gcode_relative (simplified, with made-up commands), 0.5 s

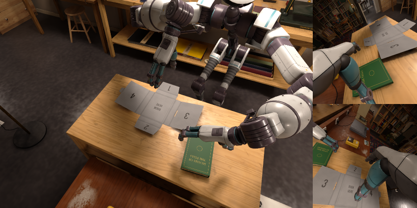R 818 -31 1133, 0 0 -100, 100 0 0, 119, tips 21 -14 152, 30 130 154, 6 130 155. L 909 254 961, -5 -6 -100, -37 93 -4, 119, tips 21 44 130, 30 -160 130, 6 -160 131. Base. Camera 1317 305 1685, -49 -38 -78, -60 80 -1

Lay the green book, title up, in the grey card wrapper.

T2 G91 G1 X16.8 Y-2.9 Z7.9 A2.8 B-2.3 C-1.8 S119.0
